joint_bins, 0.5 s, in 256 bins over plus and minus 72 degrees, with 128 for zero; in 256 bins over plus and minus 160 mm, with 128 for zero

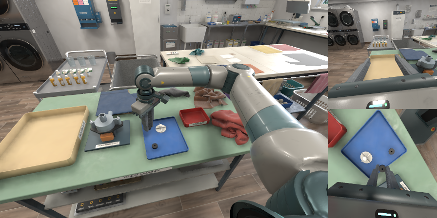R joints 87 38 -85 112 -93 92 -135, 562 -158 89, 4 1 -100, -50 87 -1, 24. L joints 6 45 19 141 -134 64 23, 582 381 245, 95 -22 -21, -20 -98 10, 93. Torso joints 690. Base. Head -25 40. Camera 131 -35 565, 69 -33 -64, -43 -90 0

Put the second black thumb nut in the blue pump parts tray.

120 129 125 128 120 123 129 0 176 115 80 123 118 175 142 117 128 128 128 128 128 128
